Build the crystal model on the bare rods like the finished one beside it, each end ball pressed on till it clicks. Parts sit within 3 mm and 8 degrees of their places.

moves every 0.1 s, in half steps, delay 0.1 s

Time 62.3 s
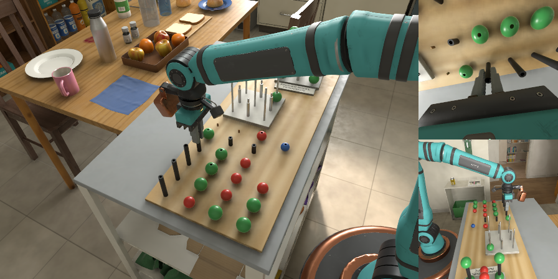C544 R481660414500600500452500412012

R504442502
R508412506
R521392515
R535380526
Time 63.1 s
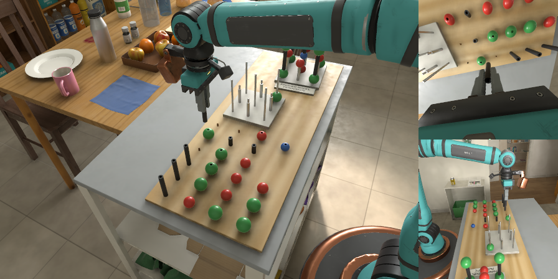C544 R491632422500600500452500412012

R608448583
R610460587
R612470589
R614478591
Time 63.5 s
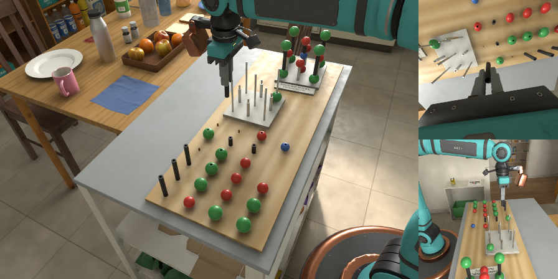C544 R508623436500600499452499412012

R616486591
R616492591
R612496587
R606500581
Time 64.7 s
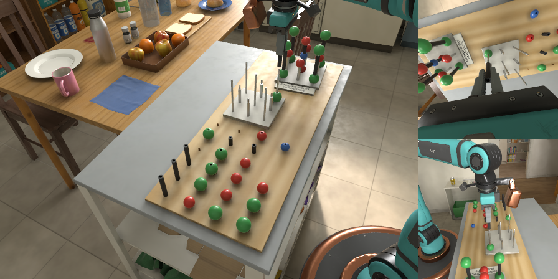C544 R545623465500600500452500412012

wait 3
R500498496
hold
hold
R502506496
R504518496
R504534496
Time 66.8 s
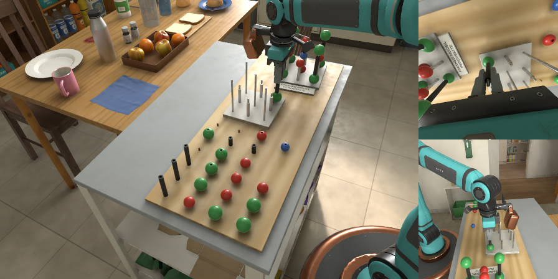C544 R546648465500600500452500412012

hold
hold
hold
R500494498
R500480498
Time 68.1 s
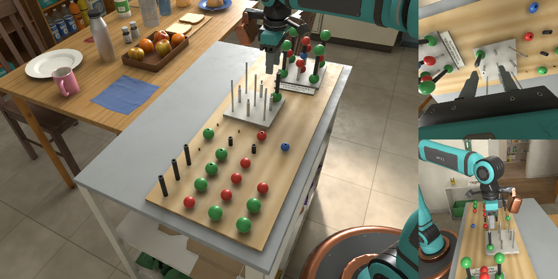C544 R535633458500600500452500412046

R386498421
R386506421
R386514421
R386522421
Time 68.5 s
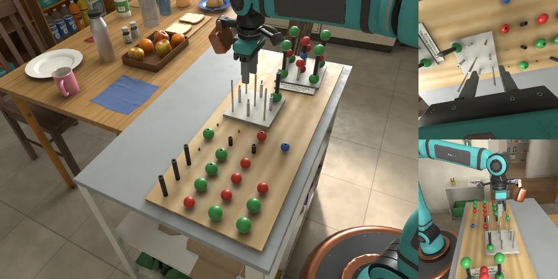C544 R516633446501600500452500412046

R388532423
R394548425
R403562430
R417578442
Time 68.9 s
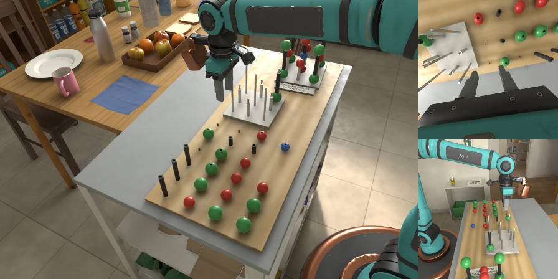C544 R498640434501600500452500412046

R434588455
R457586470
R475578481
R490558490
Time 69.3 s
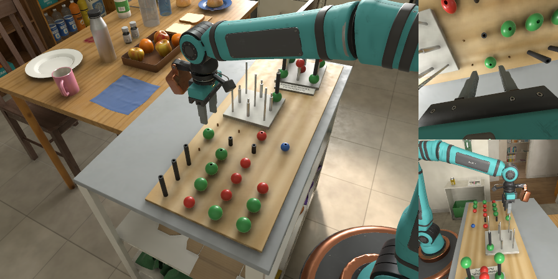C544 R489655428501600500452500412046

R498540494
hold
R502508498
hold
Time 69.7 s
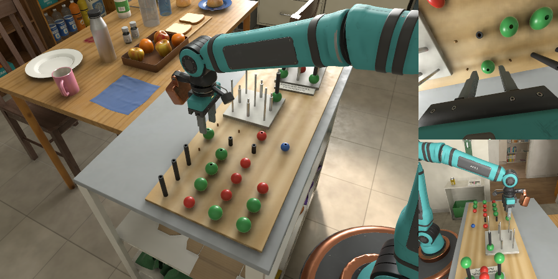C544 R488660427500600500452500412046

hold
hold
R500510500
R500524500
R500536498
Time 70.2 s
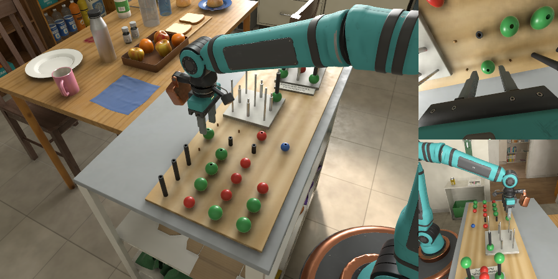C544 R488662428500600500452500412046

R502542498
R502536498
R502526498
hold
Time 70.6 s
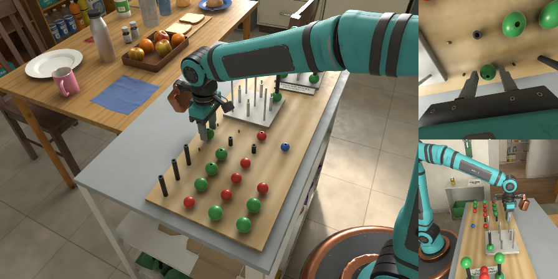C544 R488668427500600500452500412046

R500504498
hold
R502498500500500500478
R502498500
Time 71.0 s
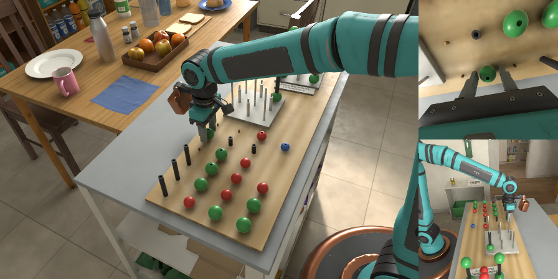C544 R488669427500600500452500412044

hold
hold
R500494498
R500480498
R502462498
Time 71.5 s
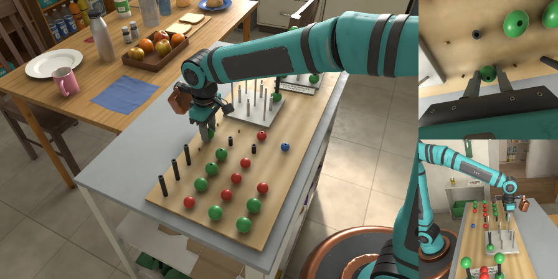C544 R488669428500600500452500412034

R502432500
R504406504
R511384514
R517374523
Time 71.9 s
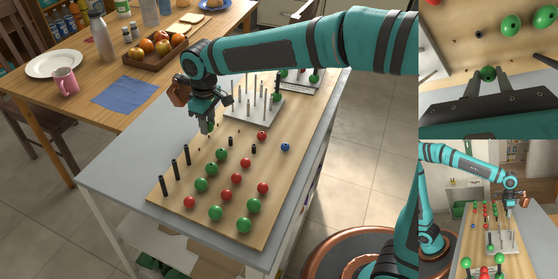C544 R488658428500600500452500412034

R530374543
R541384560
R554406580
R562430595
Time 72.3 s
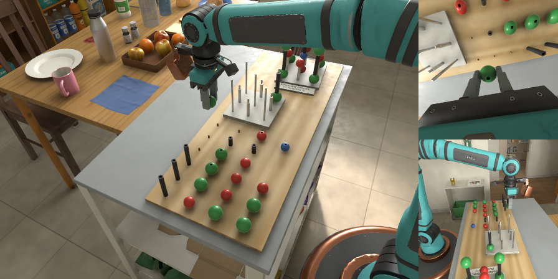C544 R493638435500600500452500412034

R571456607
R573474613502500500500
R577486615
R575494615
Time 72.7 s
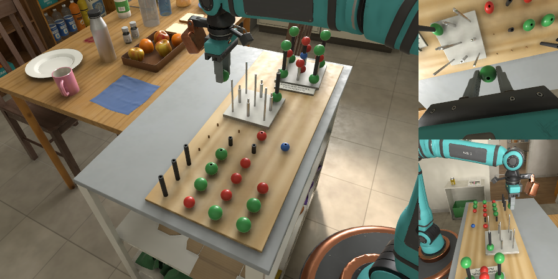C544 R505630453500600499452499412034

R571498607
R565502597
R554500580
R543502562
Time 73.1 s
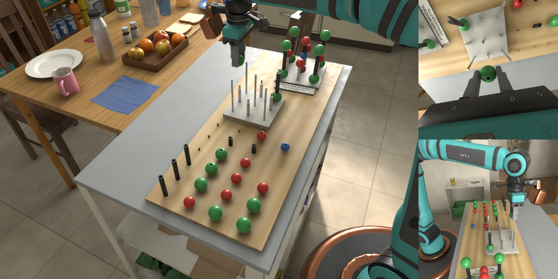C544 R516630470500600500452499412034

R528506541
R517508521
hold
hold
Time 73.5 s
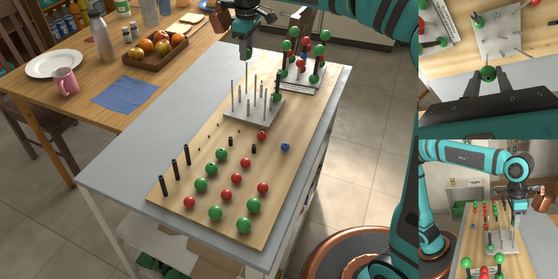C544 R521632477500600500452500412034

hold
hold
R500508498
R500520498
R500536498
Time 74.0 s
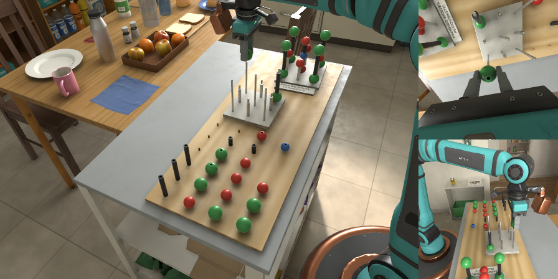C544 R521633478500600500452500412034

R502548498
R502568498
R502584498
R502588498
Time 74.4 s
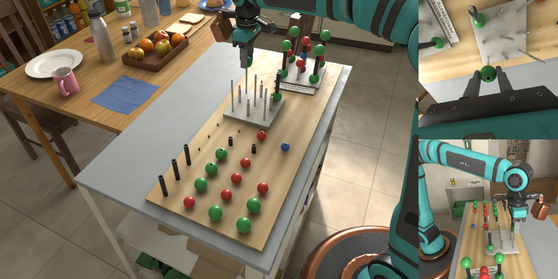C544 R521642478500600500452500412034

R502580498
R502560498
R502540496
R500520498
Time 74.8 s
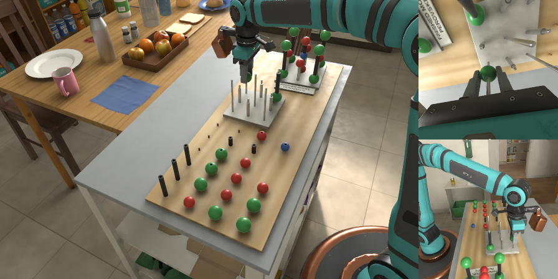C544 R521655478500600500452500412034

hold
hold
hold
R502496496500500500512
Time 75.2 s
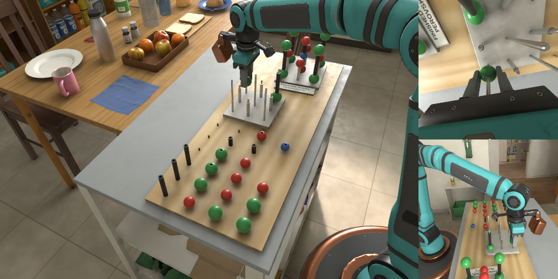C544 R521657478500600500452500412034

hold
hold
R500498498
R500496498
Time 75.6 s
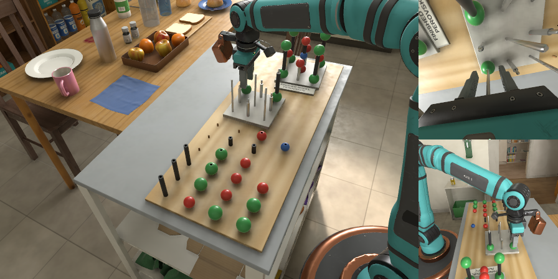C544 R521657478500600500452500412046

R500482498
R500460498
R502430498
R502406498
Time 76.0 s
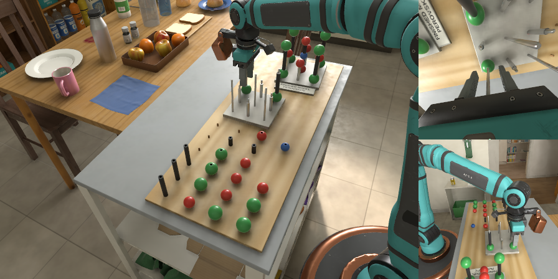C544 R521652478500600500452500412046

R500392496
R495390488
R480400463
R463414434500500500477
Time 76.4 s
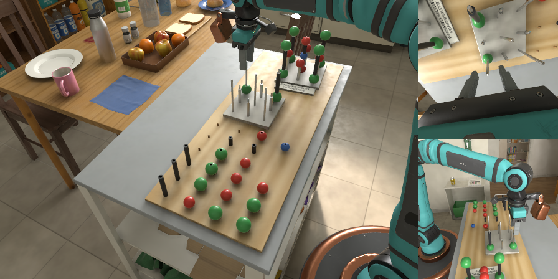C544 R520635476500600500452500412046

R446432408
R437450391
R433464385
R432474381
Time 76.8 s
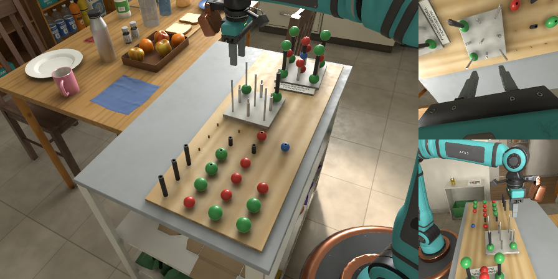C544 R510626460500600500452501412040

R430480379
R430486379
R430488379
R430492379
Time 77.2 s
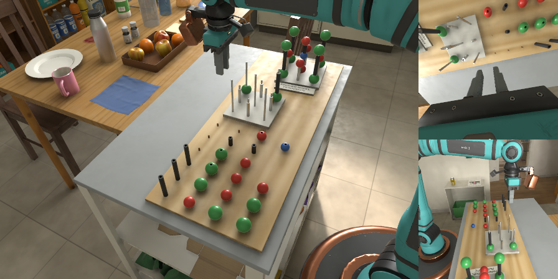C544 R498623441500600501452501412023

R430494379
R430496377
R430502379
R432516381
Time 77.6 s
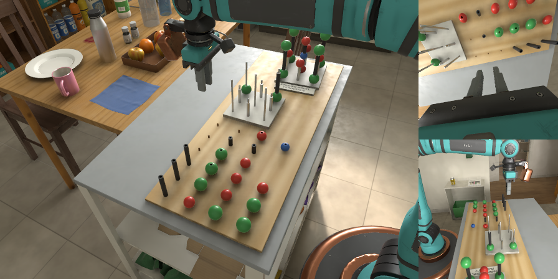C544 R486623421500600501452501412023

R437540391
R444566405
R457588428
R470600449
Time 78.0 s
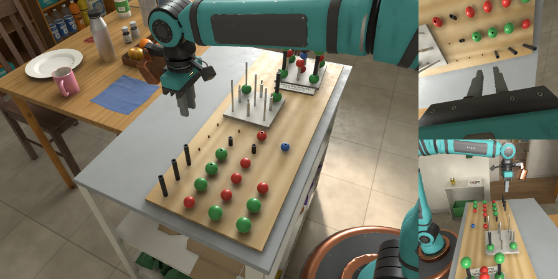C544 R476632405500600501452501412023

R485596469
R493582482
R500560492
R502540498
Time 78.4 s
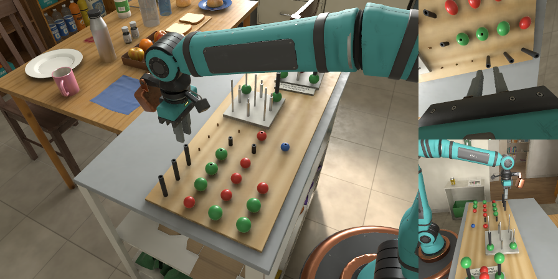C544 R474647401500600500452500412023

R502520500
hold
hold
hold
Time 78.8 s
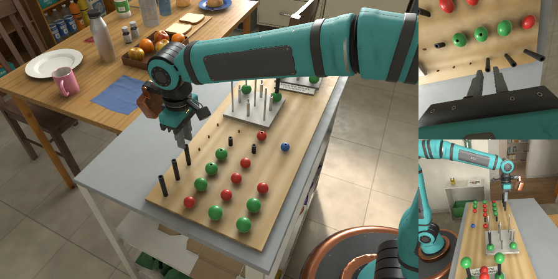C544 R474650401500600500452500412023

hold
hold
R502498500
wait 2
R502512500
R502526500
R502542500
R502548500
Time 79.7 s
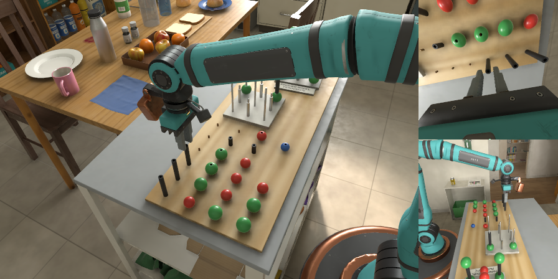C544 R474653401500600500452500412023

R502542500
R502532500
hold
hold
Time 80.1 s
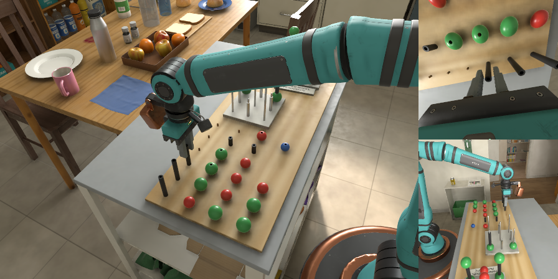C544 R474660401500600500452500412023

hold
R502498498500500500477
hold
hold
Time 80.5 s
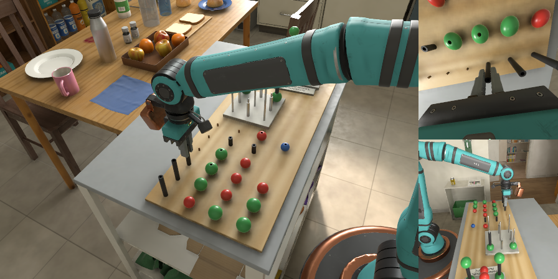C544 R474660401500600500452500412012

hold
R502496500
R502482500
R502462500
R504430504
R507404512
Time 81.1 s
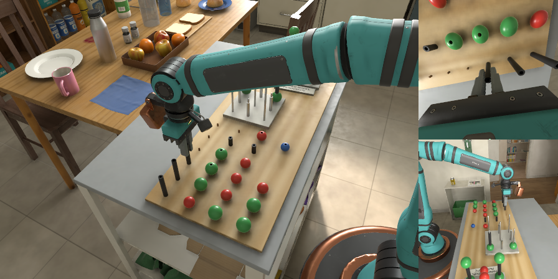C544 R474657401500600500452500412012

R517388527
R528384547
R543392568
R554406586
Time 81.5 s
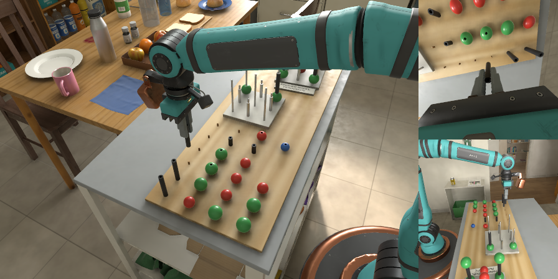C544 R477639406500600500452500412012

R563424599
R567438607
R569452613
R571464617
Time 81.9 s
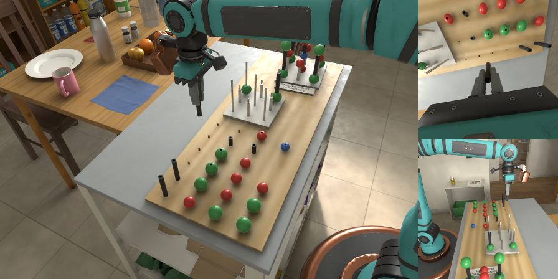C544 R487626423500600499452499412012

R574472619
R574478619
R576484619
R576490619
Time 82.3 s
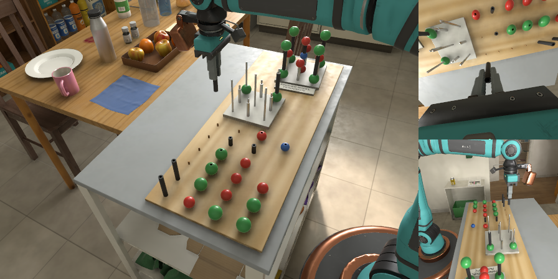C544 R499622442500600499452499412012

R574494621
R574496619
R569498613
R563500601
